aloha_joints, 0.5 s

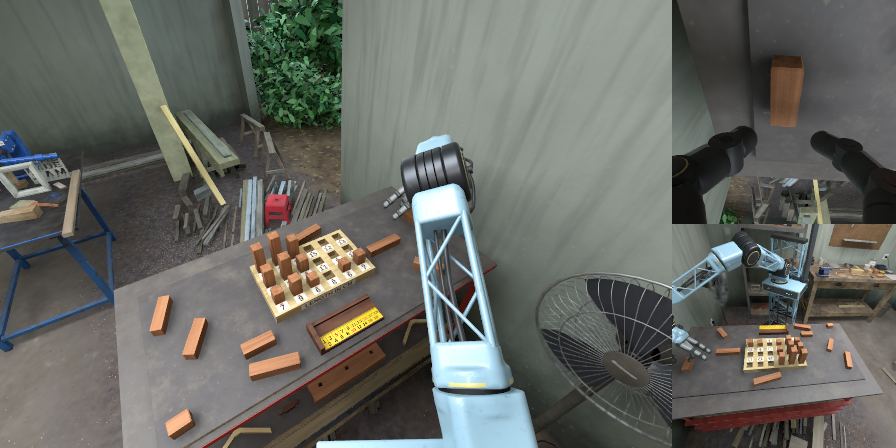R joints -3 61 -31 60 50 57 -159, 995 -124 97, 28 19 -94, -54 84 0, 50, tips 0 -38 176, 30 125 157, 0 36 178, -30 125 157. Torso joints 493. Base. Camera 26 201 823, 76 -1 -65, -2 -100 0
[-0.048, 1.065, -0.539, 1.048, 0.870, 0.998, -2.770, 0.33, 0.000, -0.038, 0.176, 0.030, 0.125, 0.157, 0.000, 0.036, 0.178, -0.030, 0.125, 0.157, 0.493, 0.000, 0.000, 0.000]

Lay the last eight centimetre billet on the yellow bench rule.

[-0.056, 1.074, -0.547, 1.060, 0.886, 0.978, -2.781, 0.30, 0.000, -0.035, 0.176, 0.030, 0.125, 0.156, 0.000, 0.033, 0.178, -0.030, 0.125, 0.158, 0.491, 0.000, 0.000, 0.000]
